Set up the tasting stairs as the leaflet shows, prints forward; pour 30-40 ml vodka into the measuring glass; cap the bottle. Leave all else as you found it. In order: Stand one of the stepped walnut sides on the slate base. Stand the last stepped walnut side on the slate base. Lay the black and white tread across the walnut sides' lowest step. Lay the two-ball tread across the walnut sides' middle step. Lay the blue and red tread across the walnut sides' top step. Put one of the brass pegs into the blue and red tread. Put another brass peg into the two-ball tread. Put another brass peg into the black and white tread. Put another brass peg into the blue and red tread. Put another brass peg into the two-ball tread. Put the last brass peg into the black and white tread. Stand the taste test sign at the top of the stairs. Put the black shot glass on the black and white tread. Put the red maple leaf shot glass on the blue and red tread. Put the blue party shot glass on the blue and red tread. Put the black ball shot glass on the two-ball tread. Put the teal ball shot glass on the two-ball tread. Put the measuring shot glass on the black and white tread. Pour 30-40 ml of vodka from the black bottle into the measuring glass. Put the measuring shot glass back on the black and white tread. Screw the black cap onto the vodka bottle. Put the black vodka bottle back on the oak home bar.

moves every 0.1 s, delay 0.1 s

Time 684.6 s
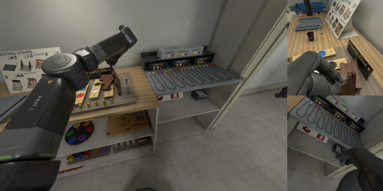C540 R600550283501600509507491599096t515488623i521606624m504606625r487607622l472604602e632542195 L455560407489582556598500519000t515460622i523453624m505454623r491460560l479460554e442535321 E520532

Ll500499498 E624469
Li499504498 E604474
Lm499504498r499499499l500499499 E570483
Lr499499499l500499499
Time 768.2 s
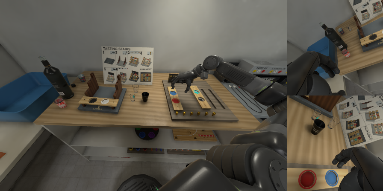C544 R562597372500600501412499547066t515506625i524587625m506587625r490540566l478539559e620557295 L388549275498600508524509403036t516479624i523428625m506428626r490460566l478461560e369552192 E471540

R552503508499481499500
R552503509500481500500
R552504509500481500500
R551505508500481499500
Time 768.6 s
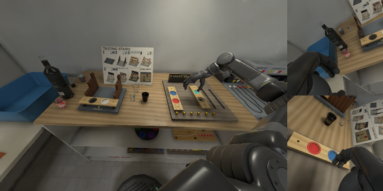C544 R584599375499600500402499522066t515506625i524587625m506587625r490540566l478539559e618556298 L388549275498600508524509403036t516479624i523428625m506428626r490460566l478461560e369552192 E471540

R540510506500485499500
R527514504500490499500e484493521 Le499500500
R513511502500494498500
R504503501
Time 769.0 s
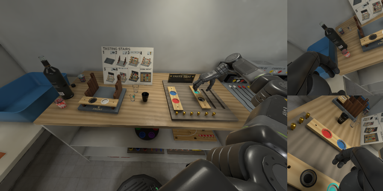C544 R602604378498600500400498501066t515506625i524587625m506587625r490540566l478539559e611554307 L387550275498600508524509403036t516479624i523428625m506428626r490460566l478461560e369553192 E471540

hold
hold
hold
hold
R498499500
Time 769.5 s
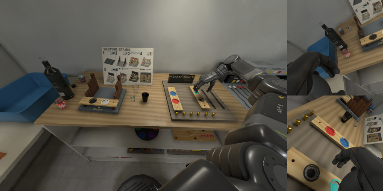C543 R603605378500600500400500499066t515506625i524587625m506587625r490540566l478539559e610553309 L387550275498600508524509403036t516479624i523428625m506428626r490460566l478461560e369553192 E471540

R497499500
hold
hold
hold
R498509500
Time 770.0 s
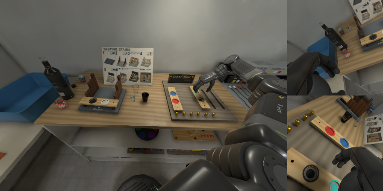C543 R602605379500600500400500499066t515506625i524587625m506587625r490540566l478539559e610553309 L387550275498600508524509403036t516479624i523428625m506428626r490460566l478461560e369553192 E471540

R498520500
R498523500
R499520501
R499516500
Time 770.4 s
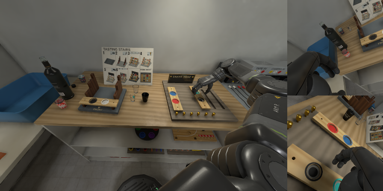C543 R602612379500600500400500499066t515506625i524587625m506587625r490540566l478539559e610555309 L387550275498600508524509403036t516479624i523428625m506428626r490460566l478461560e369553192 E471540

R499513500
R499506499
hold
hold
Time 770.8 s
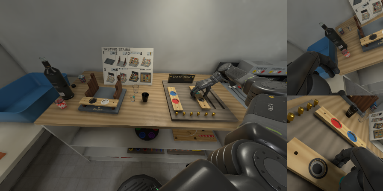C543 R602618379500600500400500499066t515506625i524587625m506587625r490540566l478539559e609556310 L387550275498600508524509403036t516479624i523428625m506428626r490460566l478461560e369553192 E471540

R499499500
Rt500503500i500497500m500497500
Rt500505500i500495500m500495500
Rm500495500
Rt500504500i500495500m500495500
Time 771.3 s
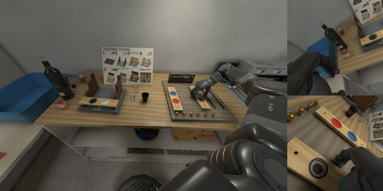C543 R602618379500600500400500499062t515508625i524585625m506585625r490540566l478539559e609556310 L387550275498600508524509403036t516479624i523428625m506428626r490460566l478461560e369553192 E471540

Rt500504500i500495500m500495500
Rt500499500i500495500m500498500
Rt500504500i500499500
Rt500512499i500497500m500496499r500501498l501500498
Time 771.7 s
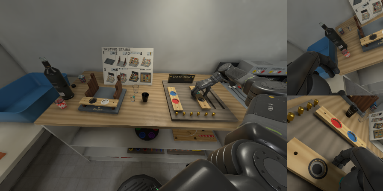C543 R602618379500600500400500499056t515509625i524580626m506581626r490540566l478539559e609556310 L387550275498600508524509403036t516479624i523428625m506428626r490460566l478461560e369553192 E471540

Rt501519498i499494499m500493498r500500497
Rt501518498i499493499l501501497
R499497499t501519498i499490499m500490498r500500497
R499488499r500500497l501500498
R496479499r500500497l500500498
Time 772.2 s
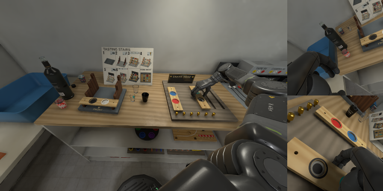C543 R602618379500600500400500499053t515512624i523580625m506580625r490540563l479540556e609556310 L387550275498600508524509403036t516479624i523428625m506428626r490460566l478461560e369553192 E471540

R481473499500504500500r500500497l500500498
R464472497500508500500
R452471496500510500500r500501497l500501498
R449472496500511500500
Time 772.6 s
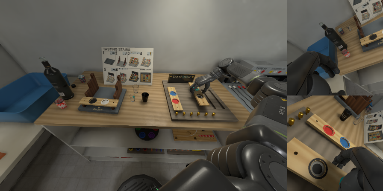C543 R597610379500600500400500503053t515512625i524580625m506580625r490540560l479540554e613555305 L387550275498600508524509403036t516479624i523428625m506428626r490460566l478461560e368553192 E471540

R447473497500512500500
R448474497500512500500r500501498l500501498
R448474497501512500500
R447474496501512500500
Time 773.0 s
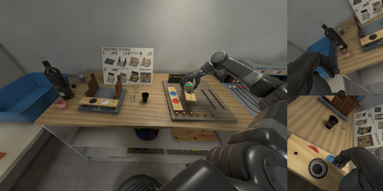C543 R574598377501600500402501520053t515512625i524580625m506580625r490541557l478541552e616555301 L387550275498600508524509403036t516479624i523428625m506428626r490460566l478461560e369553192 E471540

R446477496500513500500r499502499
R445481496500514500500
R444486497501515500500
R443491496501516500500e487489517 Le499500500
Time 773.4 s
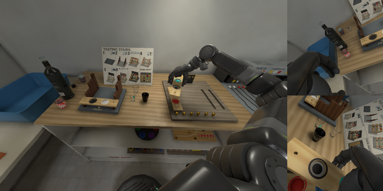C543 R552589375502600501408502538053t515512625i524580625m506580625r490543556l478542551e614553304 L387550275498600508524509403036t516479624i523428625m506428626r490460566l478461560e369553192 E471540

R443495496500517500500
R442497496500517500500
R442500496500518500500
R441499496501518500500e467483528
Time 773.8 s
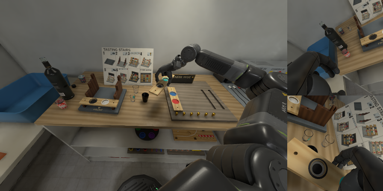C543 R531587374503600501417502556053t515512625i524580625m506580625r490543556l478542551e607549313 L387551275498600508524509403036t516479624i523428625m506428626r490460566l478461560e369553192 E471540

R442499496501518500500
R443498496501518500500
R443499496501518500500
R444499496501518500500e444483525
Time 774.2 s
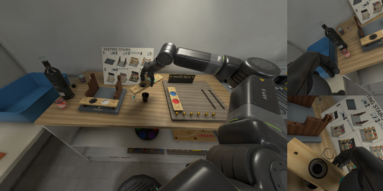C543 R504587372504600501437502577053t515512625i524580625m506580625r490543556l478542551e591542324 L387550275498600508524509403036t516479624i523428625m506428626r490460566l478461560e369553192 E471540

R443499496501518500500e440481521
R443498496501518500500
R443498496501518499500
R443499496501517499500
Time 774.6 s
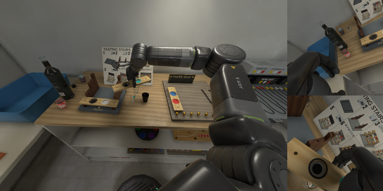C543 R483586371505600501455501590053t515512625i524580625m506580625r490543556l478542551e567535333 L388550275498600508524509403036t516479624i523428625m506428626r490460566l478461560e369553192 E471540

R443498496501517500500e429494501
R444499495501517500500e428497495
R444499496501518500500e427500488
R445500496501517500500e427505482
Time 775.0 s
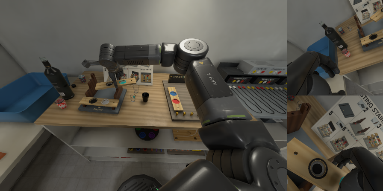C543 R456587369506600500482501598053t515512625i524580625m506580625r490543556l478542551e537533334 L388550275498600508524508403036t516479624i523428625m506428626r490460566l478461560e369553192 E471540

R448507496501516500500e429512477
R456515497501514500500e436518475
R475525500501509500500e460521483 Le500499498
R493529503e485519495
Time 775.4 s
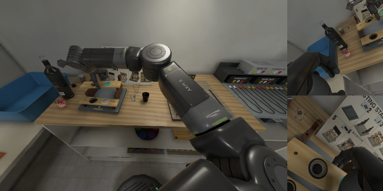C544 R435589367507600499506501600053t515512625i524580625m506580625r490543556l478542551e508536325 L388550275498600508524508403036t516479624i523428625m506428626r490460566l478461560e370553192 E471540

R503520504
hold
hold
hold
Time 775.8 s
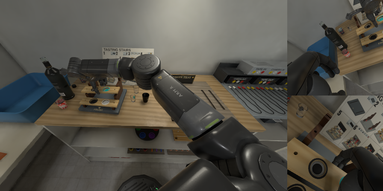C543 R432599368507600499509500600053t515512625i524580625m506580625r490543556l478542551e504543324 L388551276498600508524509403036t516479624i523428625m506428626r490460566l478461560e370553192 E471540

hold
hold
R503498500
R504498500
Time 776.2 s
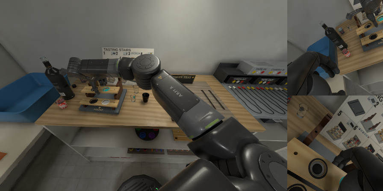C543 R432599368507600500509500600053t515512625i524580625m506580625r490543556l478542551e504543324 L388551275498600508524509403036t516479624i523428625m506428626r490460566l478461560e370553192 E471540

R504498499
hold
hold
R502501502
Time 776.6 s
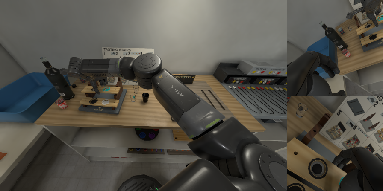C543 R433599368507600500509500600053t515512625i524580625m506580625r490543556l478542551e505542324 L388551275498600508524509403036t516479624i523428625m506428626r490460566l478461560e370553192 E471540

R503504504
R503506504
R502505502
R501502500
